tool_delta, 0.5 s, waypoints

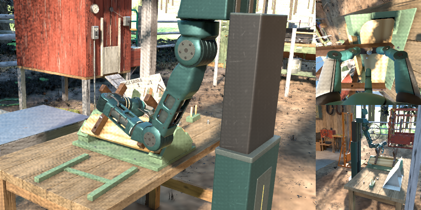R -40 473 1533, 39 71 59, -79 59 -17, 65, tips 0 -31 152, 27 16 152, -52 30 154. Base. Camera 641, 1 25 97, 100 -4 0

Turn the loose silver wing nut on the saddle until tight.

R501498498500500500482t500500500i500500500m524486498 B500500500
